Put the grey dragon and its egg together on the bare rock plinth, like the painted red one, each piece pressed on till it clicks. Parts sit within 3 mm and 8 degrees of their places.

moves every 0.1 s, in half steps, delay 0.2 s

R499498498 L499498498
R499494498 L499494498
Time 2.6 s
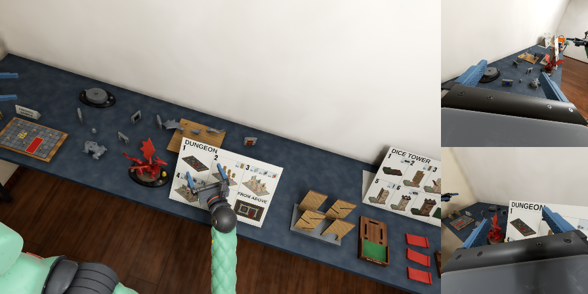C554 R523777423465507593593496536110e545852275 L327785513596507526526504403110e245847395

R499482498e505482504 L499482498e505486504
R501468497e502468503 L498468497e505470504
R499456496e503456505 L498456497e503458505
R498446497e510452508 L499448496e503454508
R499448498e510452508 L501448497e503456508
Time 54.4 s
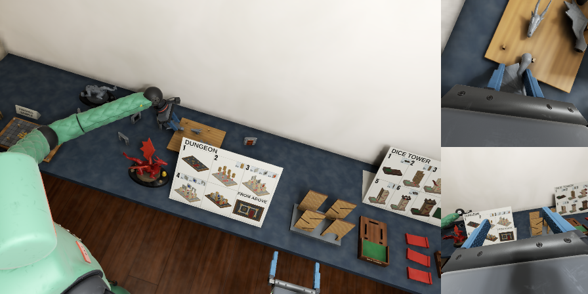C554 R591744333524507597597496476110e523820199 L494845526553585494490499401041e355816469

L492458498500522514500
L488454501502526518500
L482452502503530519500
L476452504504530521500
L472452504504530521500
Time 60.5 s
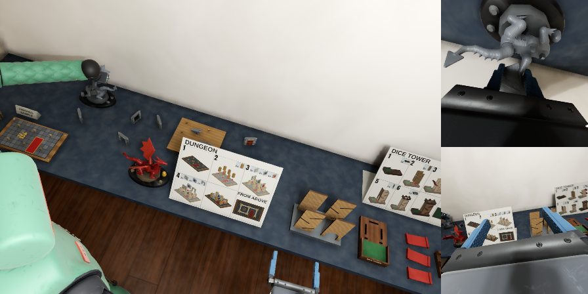C554 R591744333524507597597496476110e524820199 L393824570496584555401489509041e294746473

L501520497
L501508497
L501494497
L501488497
L501482497
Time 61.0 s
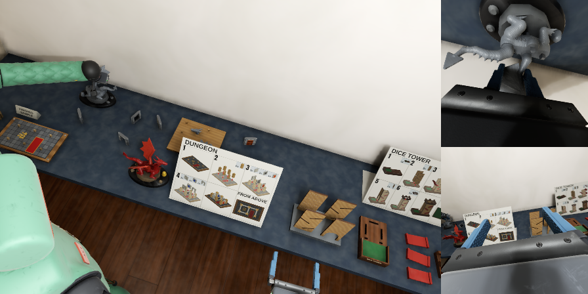C554 R591744333524507597597496476110e524820199 L393824570495583555401488509041e294746473

hold
hold
L498486494500500500500
hold
L499488496
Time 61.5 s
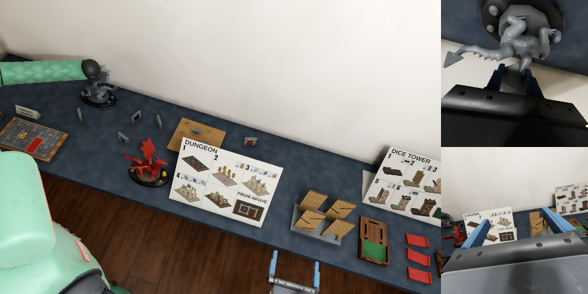C554 R591744333525507597597495476110e524820199 L394824571496584554401489510041e293746473

hold
hold
hold
L499496496
L499502496499500503517
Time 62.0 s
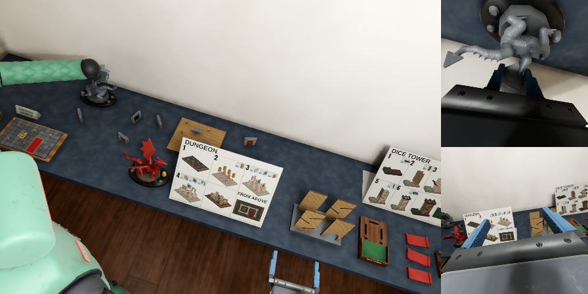C554 R591744333524507597597495476110e524820199 L393823571497584554401490510041e293745472

hold
hold
hold
hold
hold
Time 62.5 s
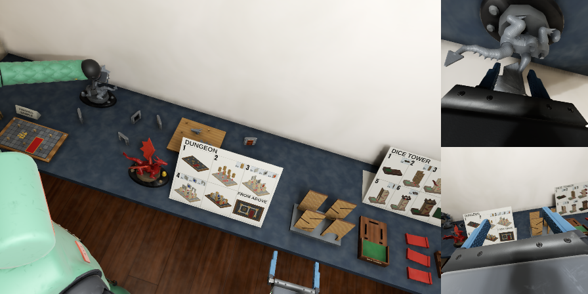C554 R591744333524507597597496476110e524820199 L393824570496584554401489510058e294746473

hold
hold
hold
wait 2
L501482487
L503464479
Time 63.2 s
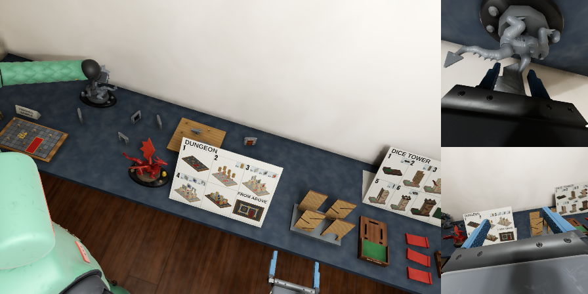C554 R591744333524507597597495476110e524820199 L393824570496584554401489510058e294746473

L506438477501490497500
L517416474499480496500
L533410471498476497500
L550412464498474497500
L563426458499474498500
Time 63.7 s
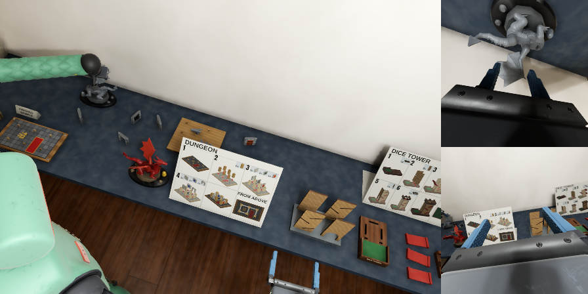C554 R591744333524507597597495476110e524820199 L397807564491584553400491498058e294744473

L573434454499474498500
L580444451499474498500
L587452450499474496500
L588462451499474496500
L589468450499476498500
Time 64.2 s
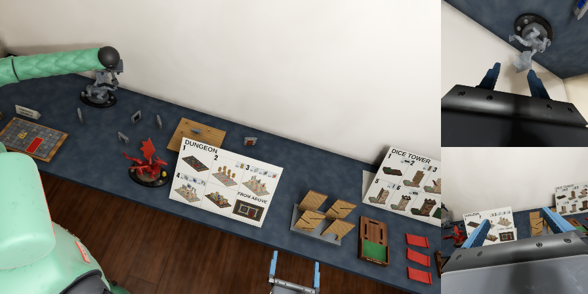C554 R591744333524507597597496476110e524820199 L417791552482585549404494474058e309751482

L593474448499476498500e604528541
L591480449501476497500e604520537
L594484450501476497500e605504536
L594488450501478497500e603478535
L594490450501478497500e600466532
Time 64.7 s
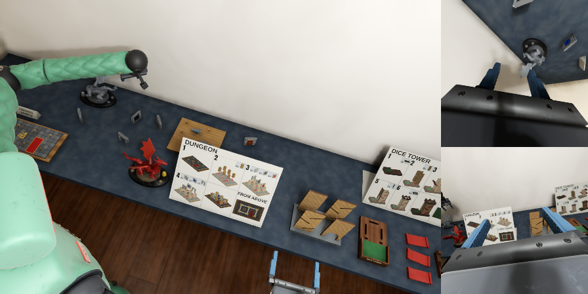C554 R591744333524507597597496476110e523820199 L443785539473586543412497452058e335756492

L595494448501478497500e601458529
L594500450499478496500e608450524
L590504452499478496500e606450518
L594506450502476496500e608444514
L594512450502476496500e609442509
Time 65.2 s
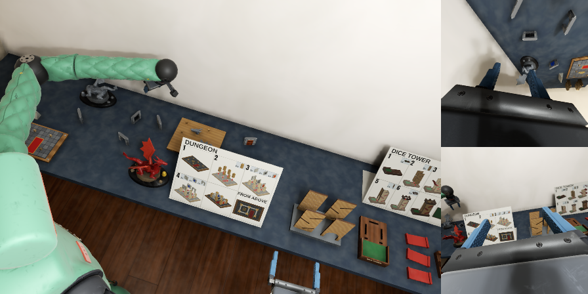C554 R591744333524507597597496476110e523820199 L467785527468587538423499436058e355747498

L592514451499478496500e615444503
Re508496502 L594518450499478496500e618440496
L589524453502476496500e618440489
L589528453502476496500e625442482
L585534455499476496500e619456476
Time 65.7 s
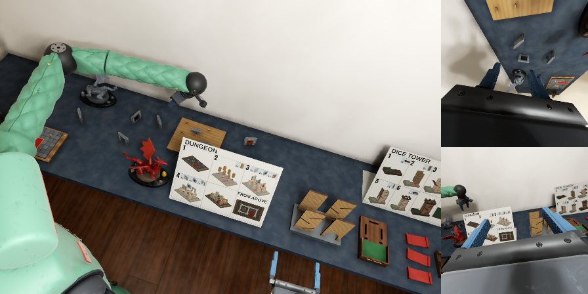C554 R591744333525507597597496476110e523820199 L493790514462587531439502421058e384730500

L584540456501476494500e612486473
L580550458502476496500
L575558462502476496500
L565568464502474496500
L555578468502474496500
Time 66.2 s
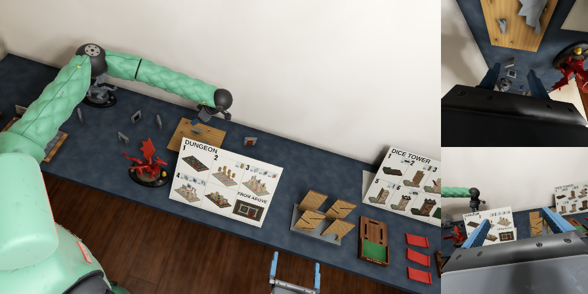C554 R592744333524507597597496476110e523820199 L517802502458588523459505409058e414722494

L539586476502474496500
L522590483504476495500
L503570493502484496500
L492548498502492499500
L491520501
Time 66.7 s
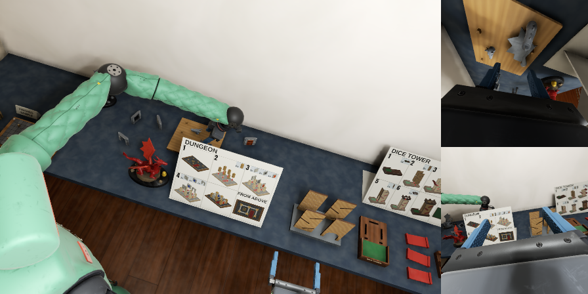C554 R592744333524507597597496476110e523820199 L528826495455588514483508402058e431740488

hold
hold
hold
hold
hold
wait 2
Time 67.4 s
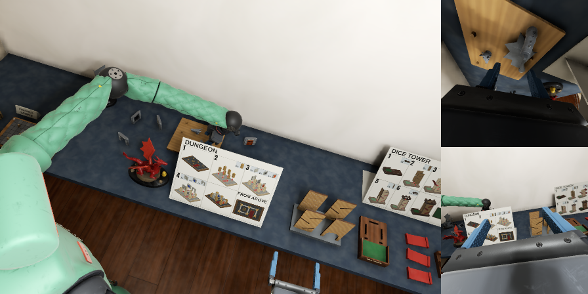C554 R591744333524507597597496476110e523820199 L528829496455588515484508402058e431741488

L494498502
hold
L494498502
hold
hold
L497498499499498498460
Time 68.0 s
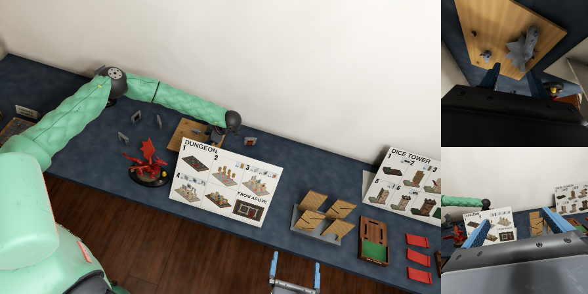C554 R591744333524507597597496476110e523820199 L527829496455588515484508402058e430741488

L492508503499500498460
L483518507500500500460
L475530509497500499460
L472538512497502499467
L478536510
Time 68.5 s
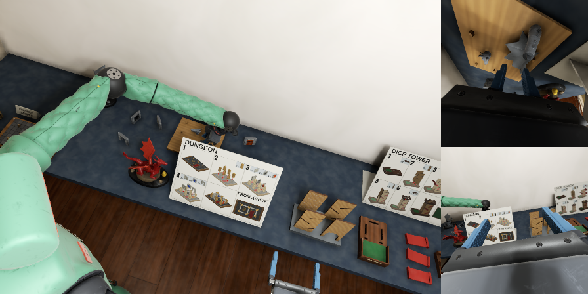C554 R591744333524507597597496476110e523820199 L524833497456589513485507401015e428743489

L491524504499500498500
L498514504
L497510507
L498508508
L499508510
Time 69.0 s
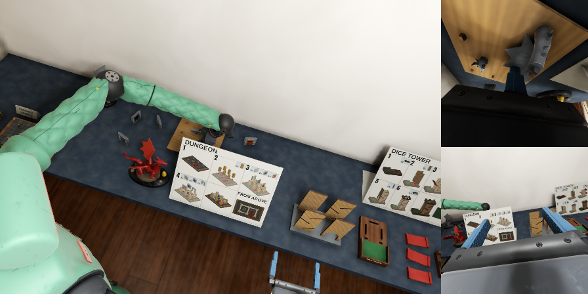C554 R591744333524507597597496476110e523820199 L522840499456589513484506401000e427747489

L499506510
L498506508
L499504506
L498502504
L498496504
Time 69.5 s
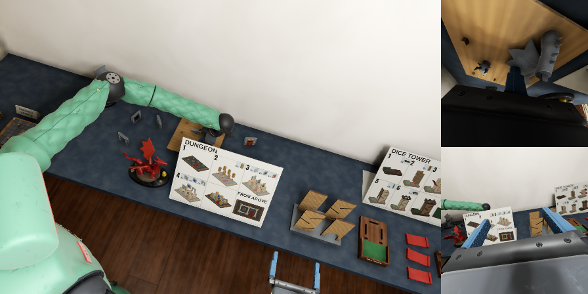C554 R591744333524507597597496476110e523820199 L522842501456589513484506401000e427748488

L496486501500500500540
L493474490500500500540
L490466478502500499540
L488468474502500499540
L488478479500500500530
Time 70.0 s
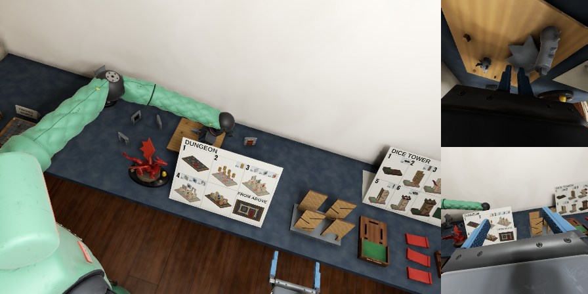C554 R592744333524507597597496476110e523820199 L522839500456589513484506401025e427747489

L492490488
L498496497
hold
hold
hold
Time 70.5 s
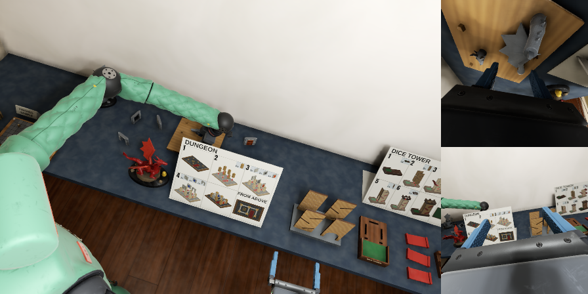C554 R591744333524507597597496476110e523820199 L521836497456589513484506402066e424744490

hold
hold
L492506496500502500510
L486518493499502498500
L482526498
L481530503
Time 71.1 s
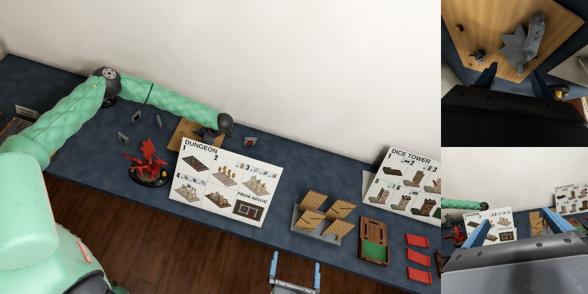C554 R591744333524507597597496476110e523820199 L519838496456589513483506402076e424745490

L483526504
L488516503
L493506500
hold
L497498499
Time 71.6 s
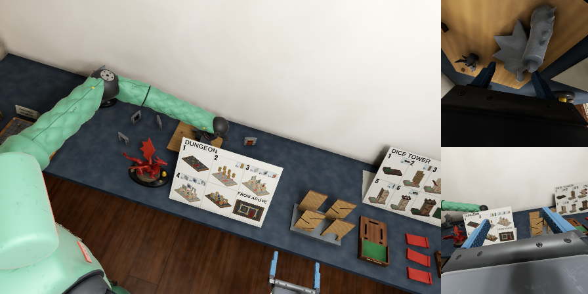C554 R591744333524507597597496476110e523820199 L516844497457589513483506402076e422748491

hold
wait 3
L498498501500502500460
L498498501500502500460
L497498499500500500460
L497498499499500498460
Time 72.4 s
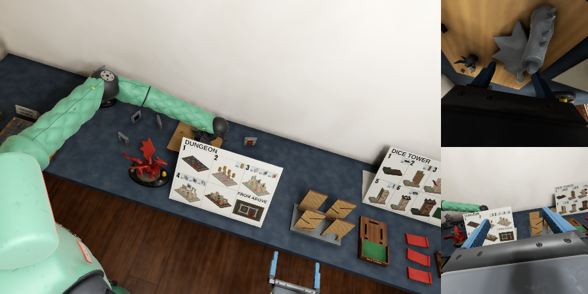C554 R591744333524507597597496476110e523820199 L516844497457589513482506402076e422748491

L497498499499500498460
L497498499502500499490
L497496499502500499490
L497496499500500500490
hold
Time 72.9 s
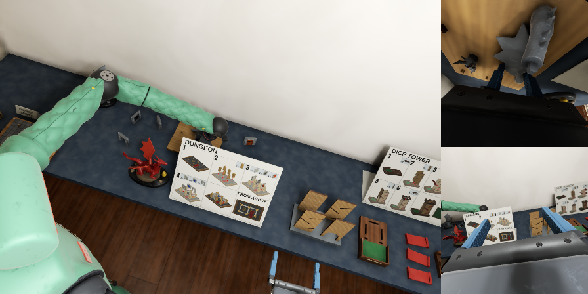C554 R591744333524507597597496476110e523820199 L516844497457589514482506402041e421748491

hold
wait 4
L498482501
L498470501499502498500e509484499
L500474500497512492500
L501484502494522487500
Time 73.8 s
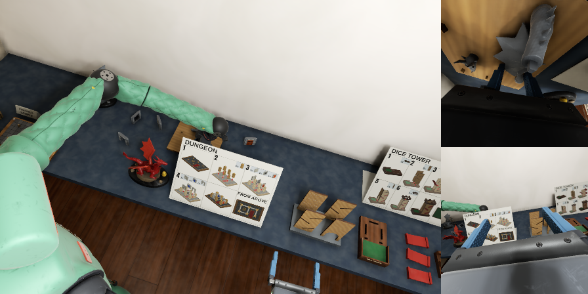C554 R591744333524507597597496476110e523820199 L516843497457589513482506402041e421748491

L499492503492528484500
L499492503491532482500
L501490502489534483500
L501488502487532484500
L499490503487532484500
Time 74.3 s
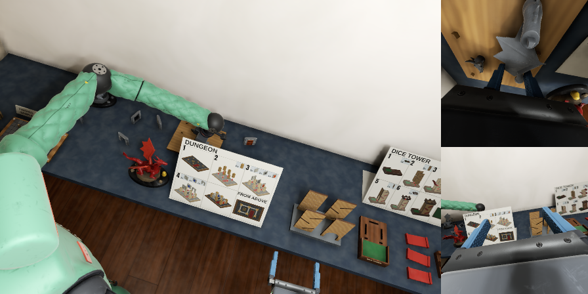C554 R591744333524507597597496476110e523820199 L517839497472595516460503408041e412744495

L497490502484534484500
L497490502484534484500
L495490503484532487500
L497490502483532489500
L496488505483532489500
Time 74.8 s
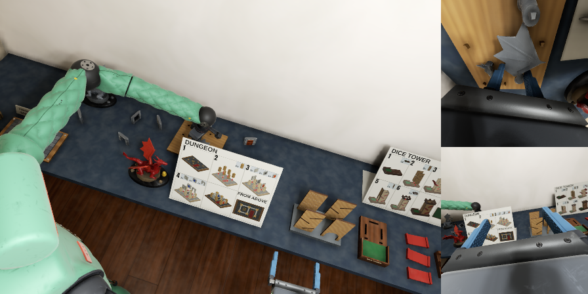C554 R591744333524507597597496476110e523820199 L517837498488599510437500422041e403744497

L493490504483532489500
L490490507482532491500
L490490507480532492500
L489492505481532493500
L487490506482532495500
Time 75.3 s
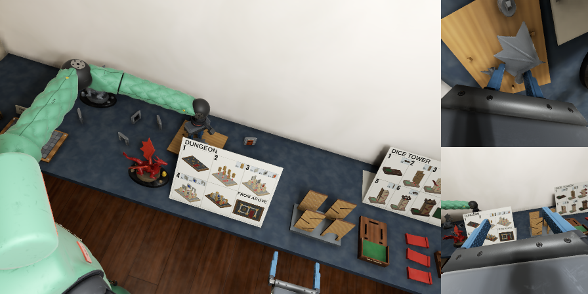C554 R591744333524507597597496476110e523820199 L516835500499600494414496448041e394747498

L488488508481532496500
L488488508480532499500
L486490507481532501500
L484490508481532501500
L483488511481532501500
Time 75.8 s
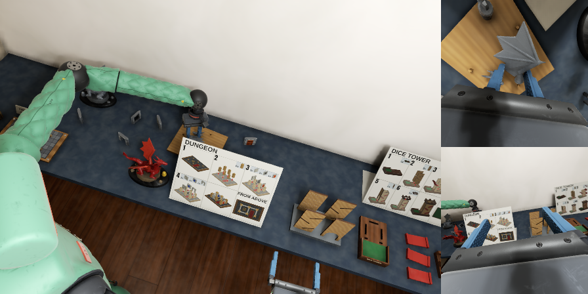C554 R591744333524507597597496476110e523820199 L513833502498597476403492478041e392750498

L480488513481530501500e528506496
L478488514481532503500
L478488517482532505500
L476492518482532505500
L474494522483530507500
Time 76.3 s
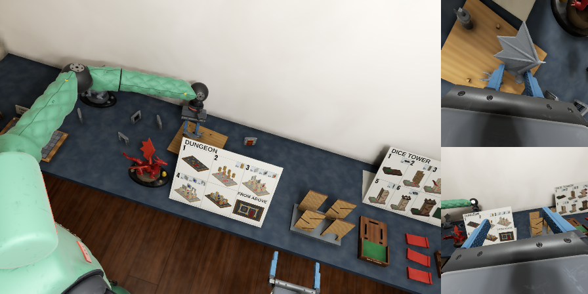C554 R591744333524507597597496476110e523820199 L509830505486591461401490510041e397751497

L471498524486528507500
L478512517490520507500
L487522509495512503500
L492516503
L496504501500502500500
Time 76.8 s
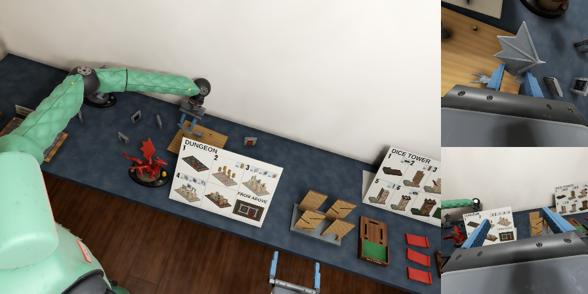C554 R591744333524507597597496476110e523820199 L504831510473585455407488533041e402753496

hold
L497498499
hold
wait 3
L499498498
hold
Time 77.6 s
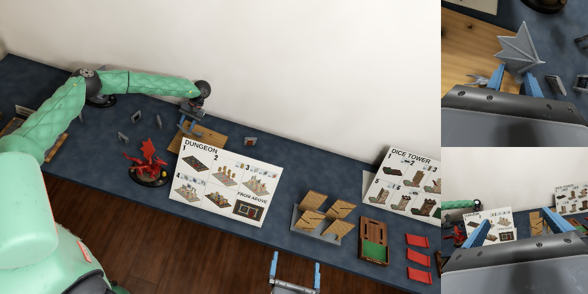C554 R591744333524507597597496476110e523820199 L503834511471584455408487536041e403754495

hold
hold
L502496492497504502500
L506496484493506504500
L507496478493508504500
L505496482492508503500
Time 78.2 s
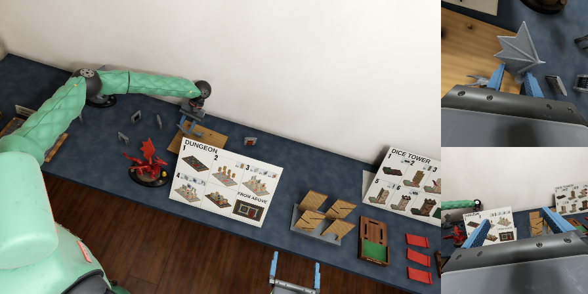C554 R591744333524507597597496476110e523820199 L503833510470584454408487537041e404754495

L502496489
hold
hold
hold
hold
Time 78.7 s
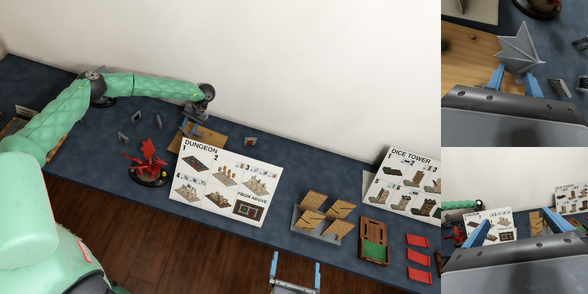C554 R591744333524507597597496476110e523820199 L505833506465580452410487542041e407755494

L498508501
L498518504
L497520502500502500500
L496516501
L496516501
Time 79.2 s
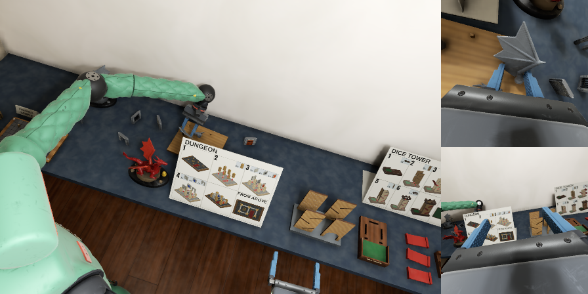C554 R591744333524507597597496476110e523820199 L505836507465580452410487542041e408756494

L497514499
hold
hold
hold
hold
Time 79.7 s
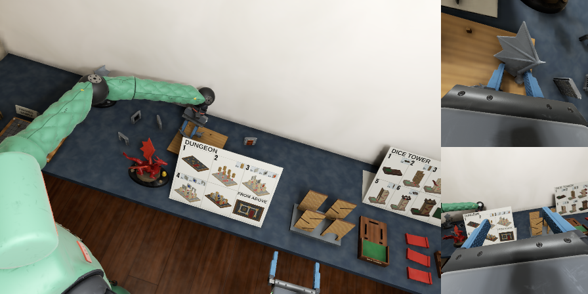C554 R591744333524507597597496476110e523820199 L505840507465581452411486543041e409758493

hold
L497498499500500500517
hold
hold
hold
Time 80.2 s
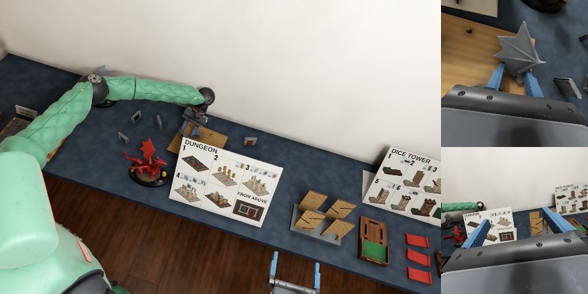C554 R591744333524507597597496476110e523820199 L505840507465581453411486543055e410758493

hold
hold
L499482503
L503464508
L507446514502498499500
L508440516505496497492e510472501
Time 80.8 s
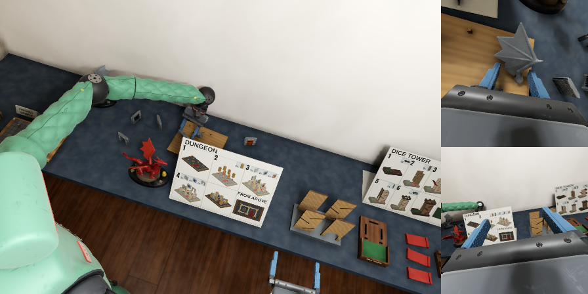C554 R591744333524507597597496476110e523820199 L506836508465581452411486543058e410757493

L503456512513492491500e486468507
L496480508522486486500
L489494505527484482500
L486498504527482482500
L486500504528482484500
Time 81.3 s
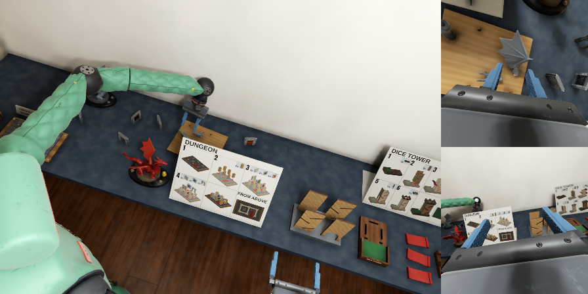C554 R591744333524507597597496476110e523820199 L506828511477590462406489532050e400749497

L489500505528484484500
L487500506529484486500
L486502504528484488500
L486504504527484489500
L489506505524484489500
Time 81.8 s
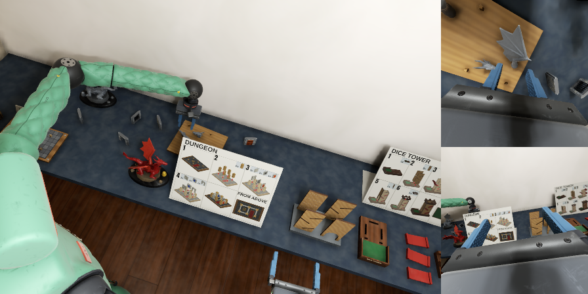C554 R591744333524507597597496476110e523820199 L504829512494599486401496515050e385745499

L493510504517490493500
L497514502511494495500
L497510499
L497504499502500499500
L497498499
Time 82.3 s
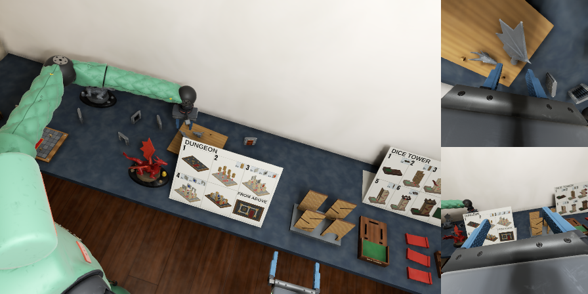C554 R591744333524507597597496476110e523820199 L502832513500600500400500506050e380745500

hold
hold
hold
L500514500503502505500
L502530499507502507500
L501544497506502506500
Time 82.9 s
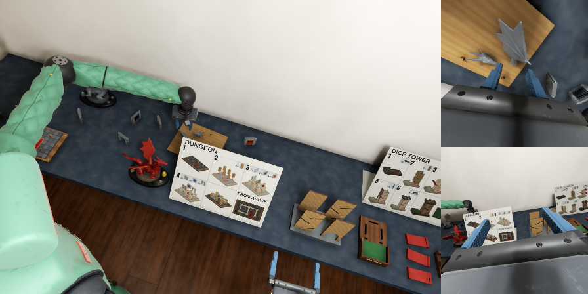C554 R591744333524507597597496476110e523820199 L502832513500600500400500506050e380745500

L497550502
L495540503
L494526502
L497514499
Le513500498
